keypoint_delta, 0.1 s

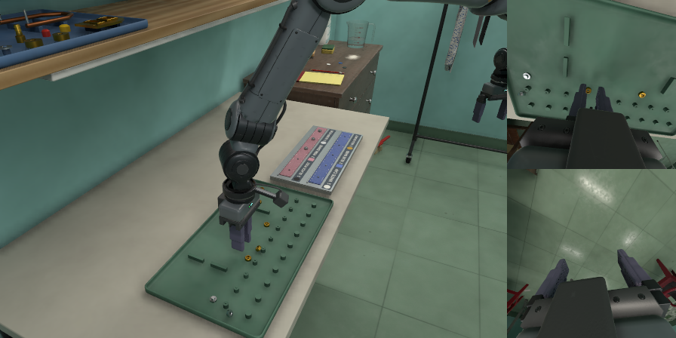R 840 551 1253, 0 100 0, 97 0 23, 94. L -31 575 637, 0 100 1, 44 -1 90, 21. Base. Camera 627, 0 52 85, 100 1 0

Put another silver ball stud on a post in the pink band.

R500500500 L479500452501501504498501496 B500500500
